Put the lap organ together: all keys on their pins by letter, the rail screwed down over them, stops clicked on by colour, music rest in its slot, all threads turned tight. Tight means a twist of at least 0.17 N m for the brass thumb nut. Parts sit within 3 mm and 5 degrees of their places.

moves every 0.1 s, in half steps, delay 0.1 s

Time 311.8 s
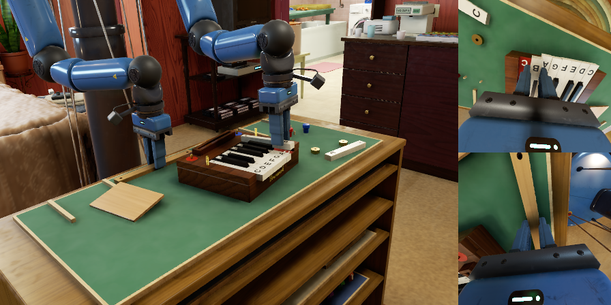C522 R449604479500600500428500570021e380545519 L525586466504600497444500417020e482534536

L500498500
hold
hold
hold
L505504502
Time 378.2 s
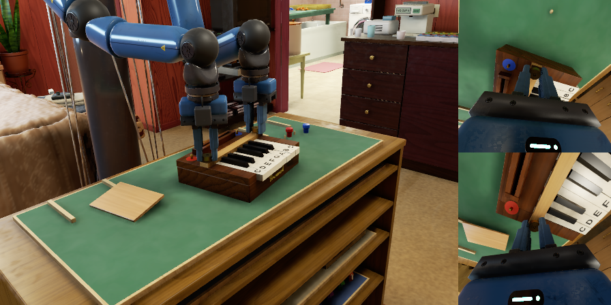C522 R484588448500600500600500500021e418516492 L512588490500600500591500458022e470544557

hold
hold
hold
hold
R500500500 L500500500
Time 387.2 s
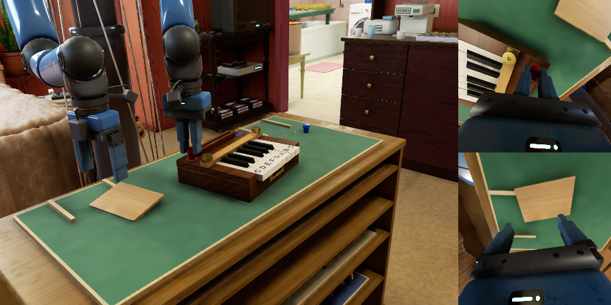C522 R432587434501600500585500447090e385538497 L474587457500600499406501533020e463538536

L499532503504500501500
hold
hold
hold
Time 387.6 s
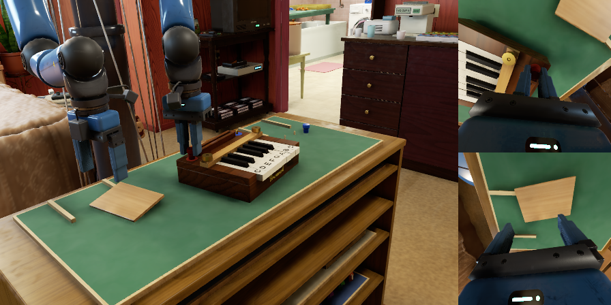C522 R432588434500600500585500447090e385538497 L474588457501600499406501533020e463538536

L501520502
L501514502
L501506502
L499500503
L499498503
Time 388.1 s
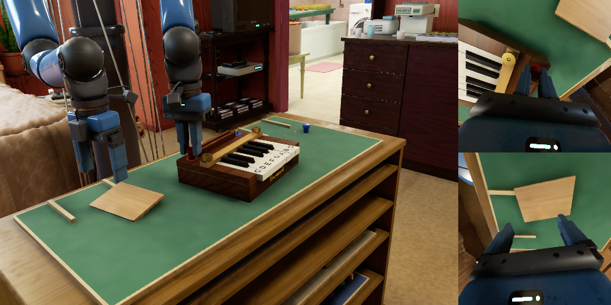C522 R432588433500600500585500447090e385538497 L474588457500600500406500533020e463538536

hold
hold
hold
L500498500
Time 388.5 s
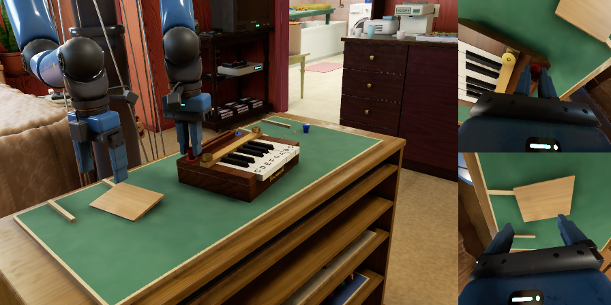C522 R432588433500600500585500447090e385538497 L474588457501600500406501533020e463538537

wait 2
L498488501
L498478501
R509506501 L500466500
R518516502 L503460503498504501500
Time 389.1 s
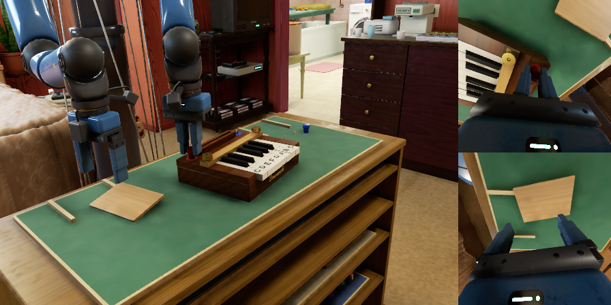C522 R432588433500600500585500447090e385538497 L474587458500600501406500533020e463538537

R534530501 L516466516498516501500
R546542499 L533478533498532501518
R540540499 L568490561499554498500
R528528501 L595496583501574496500
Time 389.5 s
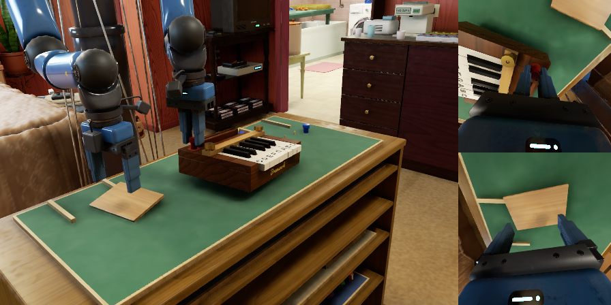C522 R439595432500600501585500447090e389535495 L477582461499600500410499544020e464539539

R515514501498502501500 L611496597501584496500
L609494599499586496500
R501500502 L600500598501586497500
L595502594501586497500
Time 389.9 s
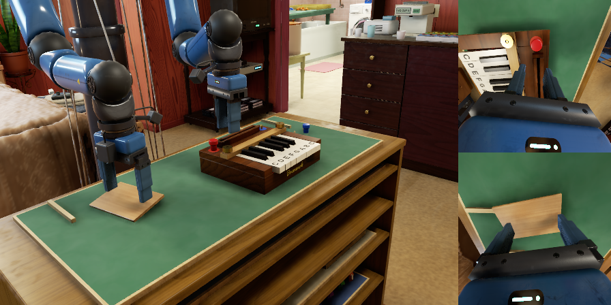C522 R443599432500600500584500446090e391534493 L498581480499600499449501586038e468543552

L592502593501584497500
L593502595501584497500
L597502595501584497500
L597500595501582497500
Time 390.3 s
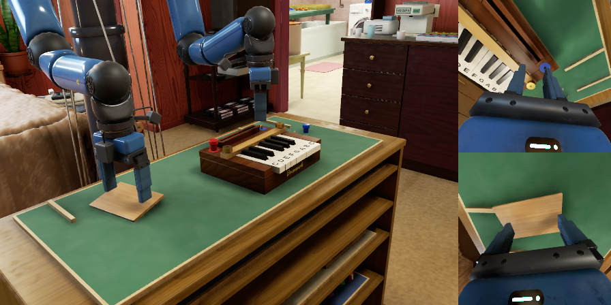C522 R442599432500600500584500446090e391534493 L518581500499600499510501599038e471545561

L595504594503582497500
L595510594503584497500
L588524586502578499500
L577546575502568499500
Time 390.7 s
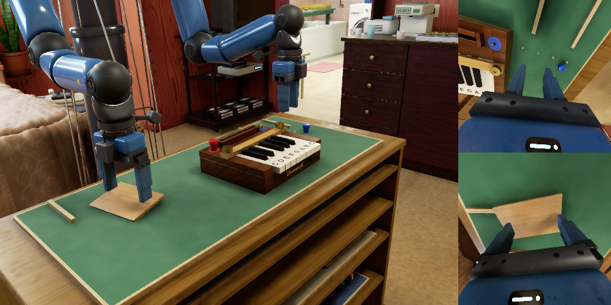C522 R443599432500600500584500446090e391534493 L539582520500600499566501575038e476545564

L554556557501548497500
L528550532501526497500
L512534515501512497500
L504514505
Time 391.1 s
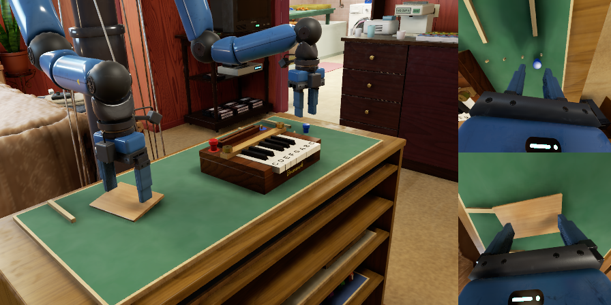C522 R443599432500600500584500446090e391534493 L551593531500600499589501546038e480544566

hold
hold
hold
R500502500 L500504500
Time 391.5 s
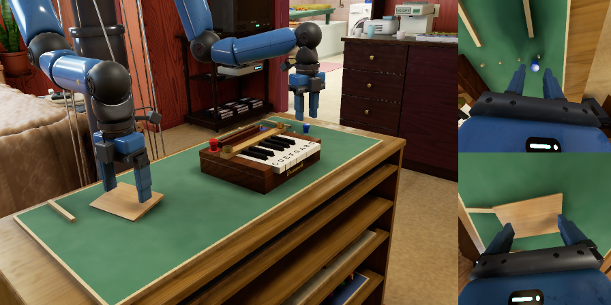C522 R442599432500600500584500446090e391534493 L552594532500600500590500544038e479544567

R500506500 L500510500
R500512500 L501520502
R500518500 L501528502
R501518502 L500526500
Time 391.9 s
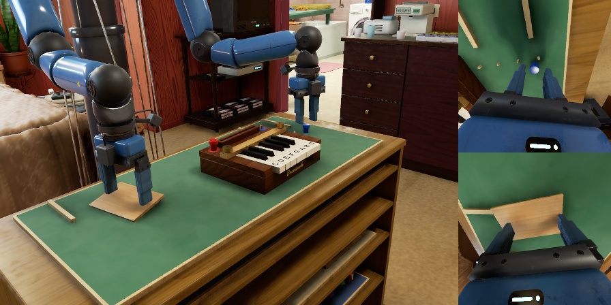C522 R442601432500600500584500446090e391534493 L552598532500600500590500544038e479544567

R501514502 L498518501500500500462
R500510506500502500500
R500510513500508500500 L500502500
R501508532502516499500
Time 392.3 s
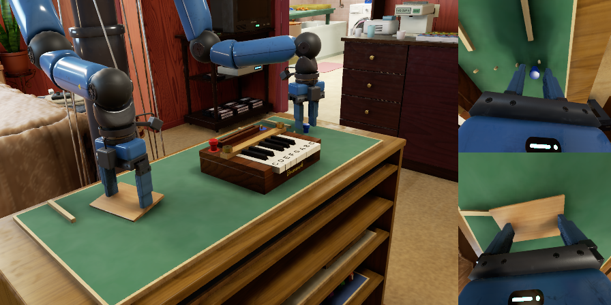C522 R443602433500600500583500445090e392534493 L552601532500600500590500544031e479544567

R502508548502524499500
R501510557500530500500
R501512557500532500500
R501512557500532500500
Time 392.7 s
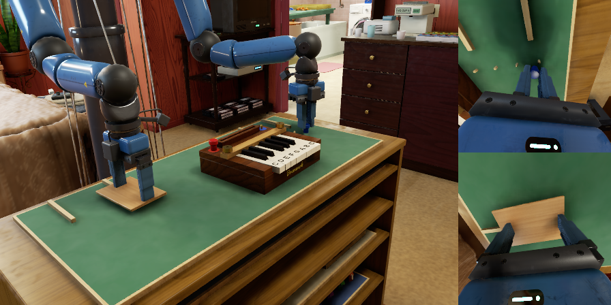C522 R443602442500600500572500431090e389537499 L552601532500600500590500544020e479544567

R501514557500534500500
R499514558502534499500
R500512559502532499500
R499514562503532501500
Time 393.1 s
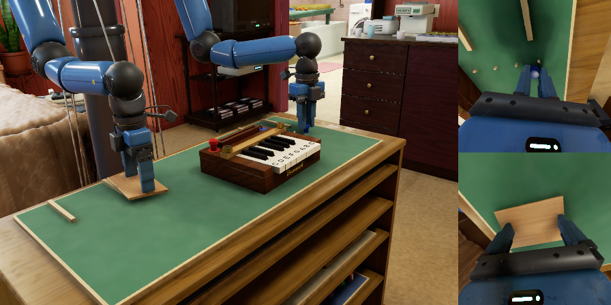C522 R444602453500600499553499415090e385541507 L552601532500600500590500544020e479544567

R499516562503534501500
R499518562504534501500
R498520560504534501500
R498520560504534501500
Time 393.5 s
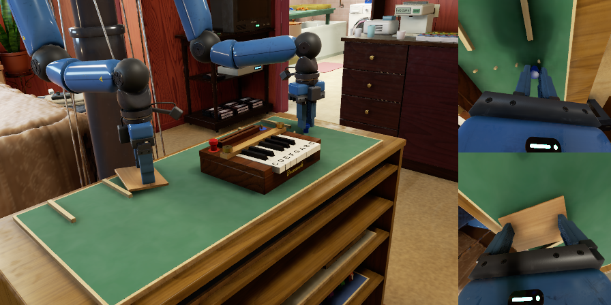C522 R445603466500600499531499405090e381544514 L552601532500600500590500544020e479544567

R504504492497500499500
hold
hold
hold
hold
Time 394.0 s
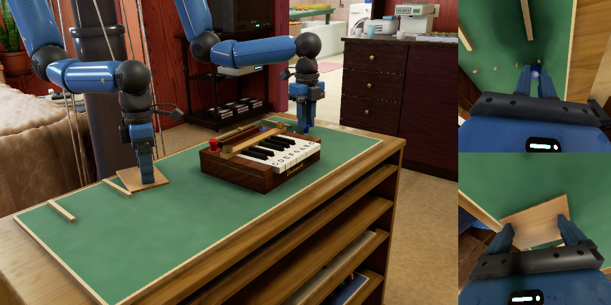C522 R445604467499600500530500405090e381544515 L552601532500600500590500544020e479544567

R499502498 L500492500
R500506500 L497482499500502500500
R501506502497504499500 L491460493500510500500
R503508508497508499500 L479440484500524500500
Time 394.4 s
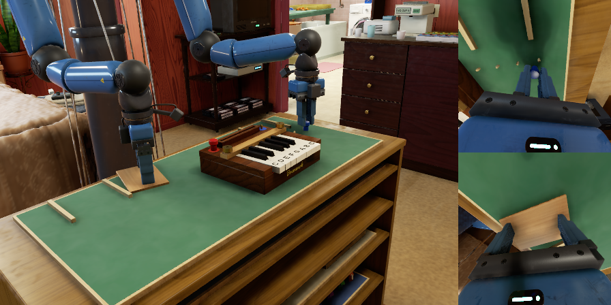C522 R445604467500600500529500404090e381544515 L551598532500600500590500543020e479544567

R507508519500518500500 L461432467500548500500
R509508526498530501500 L443438452501568502500
R509508531498534501500 L431458444503582501500
R507508532498534501500 L426478439500590500500
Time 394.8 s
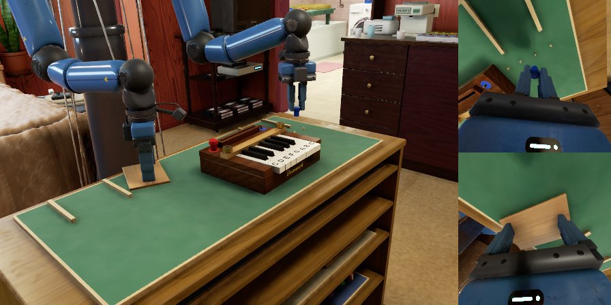C522 R446604471500600500514500401090e381544516 L542584524501600500600499504020e476545566

R502508529498534501500 L422492436501592502500
R497508527498532501500 L425498437501590502500
R492508524498532501500 L431502442500584500500
R490508525498532501500 L438502450498572501500
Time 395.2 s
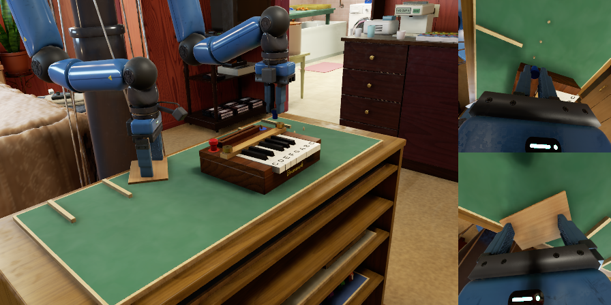C522 R447604476500600500489500401089e379545518 L525582511500600501580500440020e471546565

R493508522498526501500 L458500466499550503500
R495508515498516501500 L479500482501528502500
R496508508498508501500 L491500493500512500500
hold
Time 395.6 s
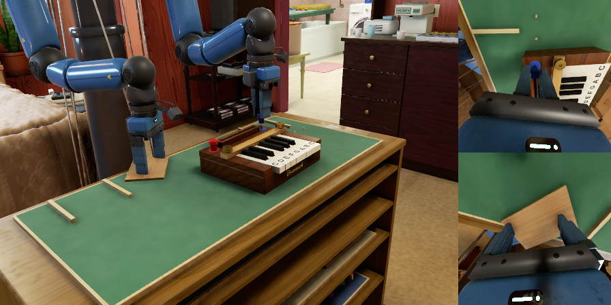C522 R445604480500600500473500404089e377546520 L517583504500600500556500417020e468546564

hold
L502500499
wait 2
L502500499
L501502497
L501506497
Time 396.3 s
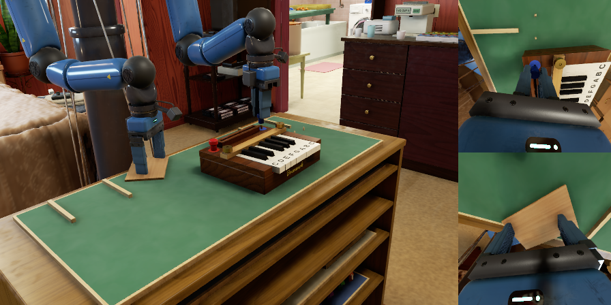C522 R445604480500600500473500404089e377546521 L517583504500600500556500417020e468546564

L502512499
L502518499
L500520500
L500522500
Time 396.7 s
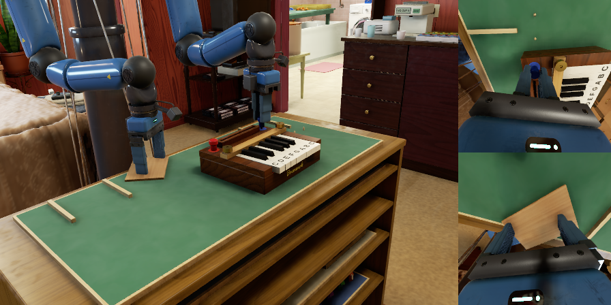C522 R445604480500600500473500404089e377546521 L517586504500600500556500417020e468546564

L500522500
L500528500
R500508500499500503500 L500530500
L500532500
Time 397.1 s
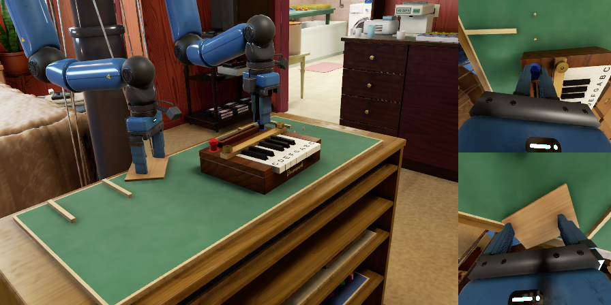C522 R445604480501600499473500404090e377545521 L517587504501600500556499417020e468546564

hold
hold
hold
L500518500
L500512500
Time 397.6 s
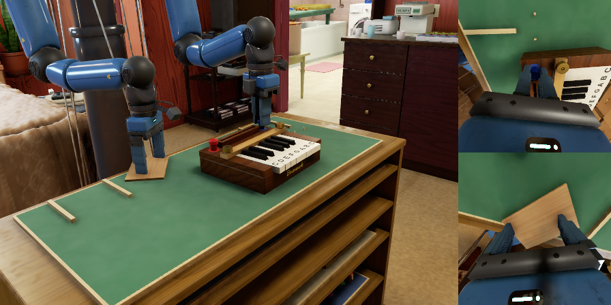C522 R445604480500600500473500404090e377546520 L517588504501600500556499417020e468546564

L500506500
L500500500
L500498500
hold
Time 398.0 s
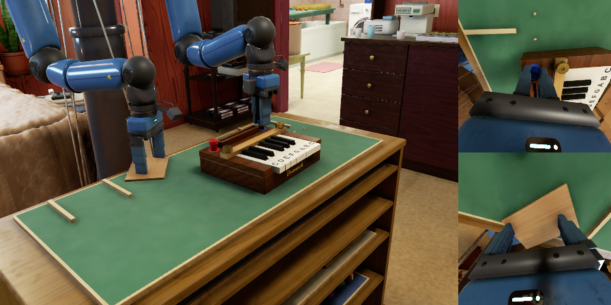C522 R445604480500600500473500404090e377546521 L517588504500600500556500417020e468546565

hold
R500496500 L500498500501500502513
R500482500498500501500
R498460501498494494500
R496448501498484488500
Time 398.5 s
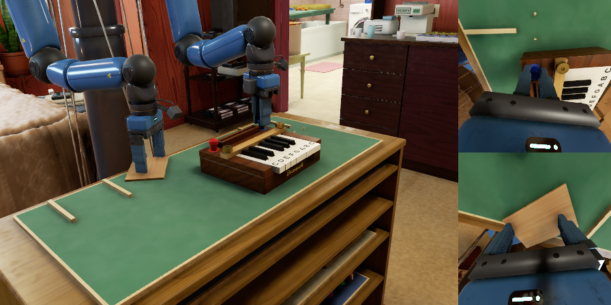C522 R445602480500600500473500404090e376546521 L517588504500600500556500417020e468546565

R491462505498468477500
R489482506497456467460
R486494507492446458460
R486496509486442454460
